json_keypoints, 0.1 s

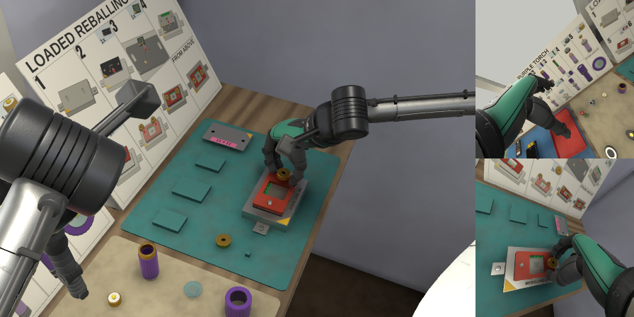R 444 -433 871, -1 0 -100, 90 -43 -1, 32, tips 14 23 124, 23 70 125, 6 71 125, -10 40 63, -21 38 57. L 521 26 1103, 0 0 -100, -100 0 0, 96, tips 15 12 123, 21 -106 124, 4 -106 125, -13 -107 122, -28 -104 102. Base. Camera 219 187 1508, 34 -65 -68, -87 -48 3
{"right": {"points": [445.6, -432.5, 990.8, 420.5, -422.0, 871.1, 467.7, -444.2, 870.6], "thumb": [14.4, 23.2, 124.4], "index": [23.2, 70.0, 125.3], "middle": [5.9, 70.8, 125.2], "ring": [-9.6, 40.1, 63.1], "little": [-20.9, 38.4, 57.2]}, "left": {"points": [521.0, 25.9, 1222.6, 462.8, 25.8, 1102.6, 578.8, 25.8, 1102.5], "thumb": [15.1, 12.0, 123.1], "index": [21.1, -105.7, 124.2], "middle": [4.0, -106.2, 125.3], "ring": [-12.5, -106.9, 121.6], "little": [-28.1, -104.4, 102.2]}, "base": [0.0, 0.0, 0.000]}

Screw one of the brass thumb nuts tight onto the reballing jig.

{"right": {"points": [443.9, -434.8, 991.5, 418.2, -433.4, 871.4, 470.3, -435.5, 871.5], "thumb": [14.5, 23.0, 124.4], "index": [23.0, 69.7, 125.3], "middle": [5.9, 71.0, 125.1], "ring": [-9.6, 40.1, 65.1], "little": [-20.5, 38.1, 57.6]}, "left": {"points": [521.1, 26.0, 1222.5, 463.0, 25.9, 1102.5, 579.0, 26.0, 1102.4]}, "base": [-0.1, 0.0, 0.000]}
